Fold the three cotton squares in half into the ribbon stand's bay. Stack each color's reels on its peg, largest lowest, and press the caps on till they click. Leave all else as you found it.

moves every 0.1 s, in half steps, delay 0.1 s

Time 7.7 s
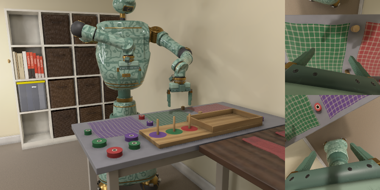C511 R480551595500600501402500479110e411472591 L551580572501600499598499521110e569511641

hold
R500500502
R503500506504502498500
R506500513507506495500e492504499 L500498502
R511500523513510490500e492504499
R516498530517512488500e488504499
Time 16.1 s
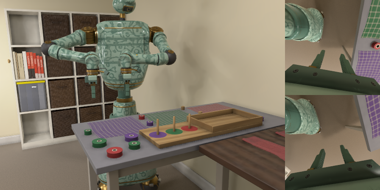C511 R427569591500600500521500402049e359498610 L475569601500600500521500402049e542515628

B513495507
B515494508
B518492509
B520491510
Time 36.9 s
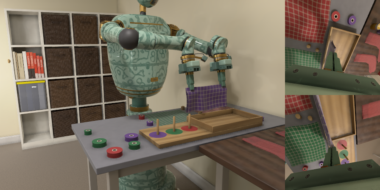C511 R559550526509598481543479412002e486490507 L603550547509598481543479412002e614507628

R544500461485500494500 L546500462487500491500
R541502457485500494500 L544502461487500493500
R537504457485500494500 L539504459485500494500
R535504458485500494500 L536506460485498492500
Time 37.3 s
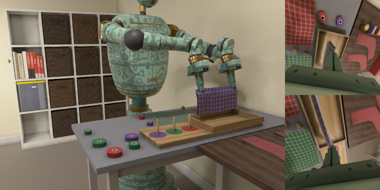C511 R569550517513595471541468414002e492491510 L613551539513595472541469414002e613508626

R529504458487500493500 L532506460487498491500
R525506457489500493500 L528506461489500493500
R521510459489498493500 L522508461491500495500
R517510460489498495500 L520510461491500495500
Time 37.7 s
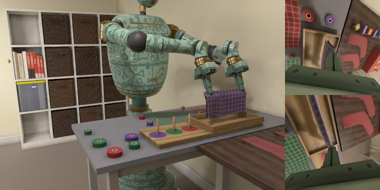C511 R577552507518591462539458418002e496493513 L621553528518591463539459418002e609510621

R514510462492500497500 L516510464489500495500
R512510464492500497500 L516508466489498495500
R510508469492500497500 L513508472494498497500
R509506473494500497500 L511506477494500497500
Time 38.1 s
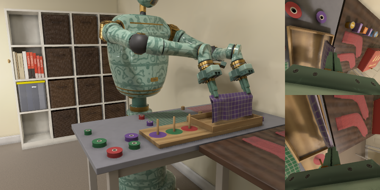C511 R580554500520588458539453421002e497495514 L624555522520588457538453421002e607510618

R504504481496500496500 L508504483
R501502488 L505502489498498498500
R499502492498500500500 L502498496498498498500
hold
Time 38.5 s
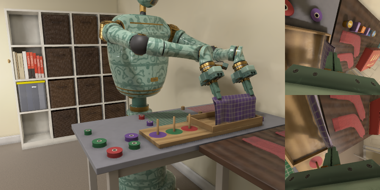C511 R581555497522587455538450422002e498496515 L626556518522587455538450422002e605510615

hold
hold
hold
hold
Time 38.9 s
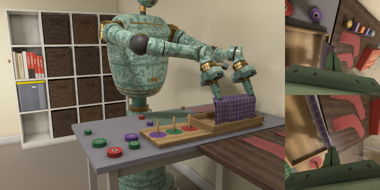C511 R582555497522587455538450422002e498496515 L626556518522586455537450422002e605510615

hold
hold
hold
hold
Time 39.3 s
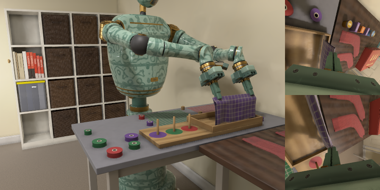C511 R582555497522587455538450422002e498496515 L626556518522586455537450422002e605510615

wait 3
R494504501 L496502502
R494510503 L496508504
R493516505 L495516507
R491522509 L493520509
R489524513 L492520515
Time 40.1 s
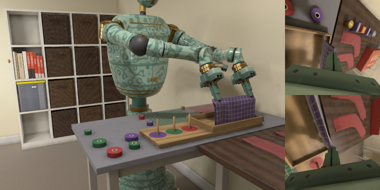C511 R581558498522587455538450422002e497498515 L625558519522587455538450422002e605512617

R488520518 L488520520
R485518524 L487516526
R485516528 L487514528
R485516528 L487514528
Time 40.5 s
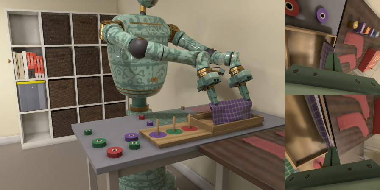C511 R578563502522587455538450422002e496500515 L623563524522586455538450422002e606515622

R485516528 L487516528
R485520528 L489518527
R487520526 L489520527
R489522523 L489522525
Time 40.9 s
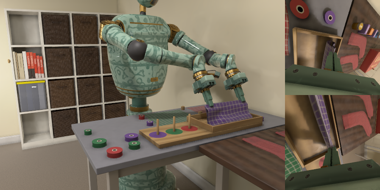C511 R575567508522587455538450422002e495503515 L620567529521587455538450422002e607518628

R488524522 L489524523
R488526522 L490524521
R488526522 L490526521
R488526520 L490526521
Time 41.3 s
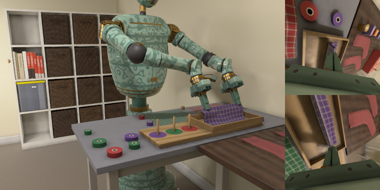C511 R573572512522587455538450422002e494506516 L618572534521587455538450422002e607521631

R490526517 L492526519
R492526517 L494526517
R492526515 L494526517
R491526513 L494526517
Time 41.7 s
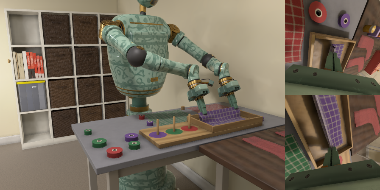C511 R571578517522587455538450422002e494509518 L616578538521587455538450422002e606523635

R491524513 L494524515
R493520511 L495520513
R495518509 L497516508
R495514507 L499512506
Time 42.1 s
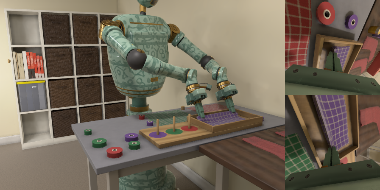C511 R570584520522587455538450422002e494513520 L614584541521587455538450422002e605526638

R496508504 L498508504
L498506504
hold
hold
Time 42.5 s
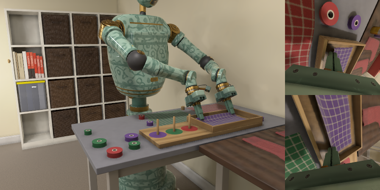C511 R570585521522587455538450422002e493514520 L614585542521587455538450422002e605526638

hold
hold
R498500498498500500511 L500498500500500498511
hold
hold
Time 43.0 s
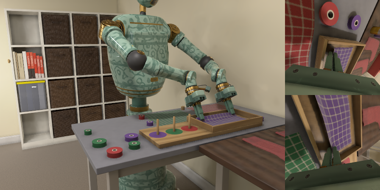C511 R569586520522586455538450422013e493514520 L614585542522587455537450422013e605526638

hold
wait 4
R500496502 L498496502
R498492504e504490496 L498492504
R497484506 L497484506
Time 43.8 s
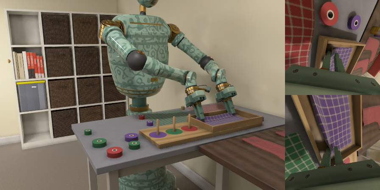C511 R569585521522586455538450422013e494513520 L614585542522587455537450422013e605526639

R497478508502500500500 L497478508
R497476508 L497476508
R497474508502502502503 L495474509500500502503
R493470511 L493468509502500502500
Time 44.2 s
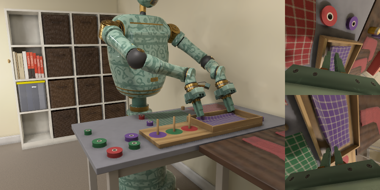C511 R569580522522587455538450422013e493510518 L613580544522587455537450422014e607525641

R491464513504500502500 L491464511506500501500
R488458516508500503500 L486458514508500503500
R482458518511500505508 L482456516509500505507
R470466522511500507500 L470464522511500507500
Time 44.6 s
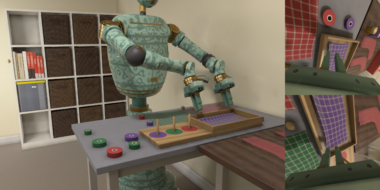C511 R566572525520589459538455419024e492507515 L611572547520589459539454420023e610522641

R459474525513500507505 L459474525515500506506
R443488529515500508500 L443488527517500508500
R431500532517500510506 L429498531517500510506
R428504535519500510500 L425502533517500508500
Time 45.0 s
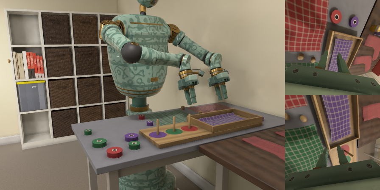C511 R556568531515594469541466415035e485504510 L600568553515594469541466416035e610520640

R426504537519502508506 L426504535517500508506
R426506537517502508500 L423504533519500510500
R424506535517500510506 L423504533519500510506
R424506535519500510500 L424504535519500510500
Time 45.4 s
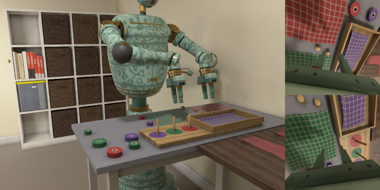C511 R542568538510598480542478412041e477504508 L586568559510598480543478412041e609521637

R426506537519500510503 L424504535517500510503
R428504535517500510500 L425502533517500510500
R433504532515500508500 L433502530517500508500
R450502524513500507500 L450502522513500507500
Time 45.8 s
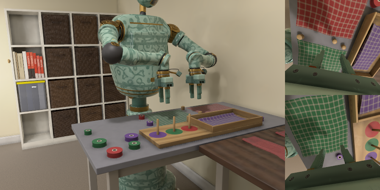C511 R525569545503600494543493410050e466504505 L570569567503600493544493410050e607521631

R468502516509500505500 L465500514509500505500e491506489
R485500510 L485500508
hold
R500500500
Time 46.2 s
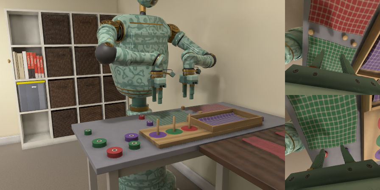C511 R517570549500600500543500410050e461505505 L562570571500600500544500410050e605521628

hold
hold
hold
R498508500 L498508500
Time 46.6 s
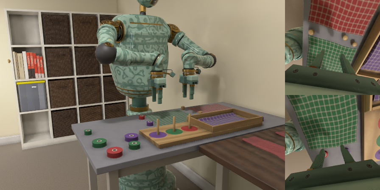C511 R517570549500600500543500410050e461505505 L562570571500600500544500410050e605521628

R496518500500502500500 L496518498500502500500
R494534501 L496532498500504500500
R492546501500504500500 L496544496
R492552501 L494552497498504500500
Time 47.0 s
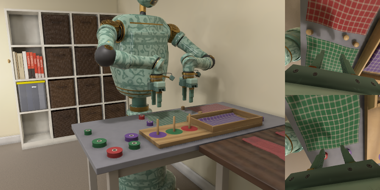C511 R517576549499600500542500409050e460507506 L562575570500600500542501409050e603524629

R492554499500504500500 L493554495498504500500
R490552501 L493552495500504500500
R490548501500502498500 L496548496500504498500
R494536501500502498500 L496536498
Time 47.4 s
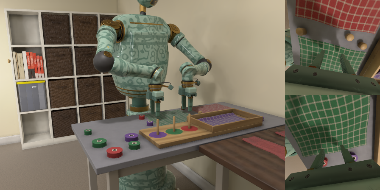C511 R515587549499600501540501408050e457514509 L560587569500600500540500408050e599530630

R496524500500502500500 L496524498498502500500
R498510500 L498512500
hold
hold
